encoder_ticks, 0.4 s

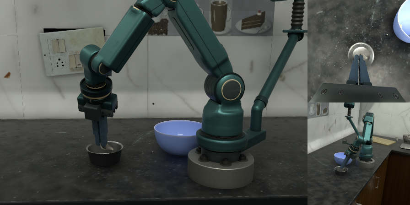R joints -56 27 117 -35 47 -36, 253 139 58, 30 -30 -91, -86 -49 -12, 2. Camera -373 643 332, 65 -73 -22, -74 -67 0
1416,2353,3377,1652,2580,1637,2

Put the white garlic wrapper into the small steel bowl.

1433,2404,3408,1594,2509,1699,5
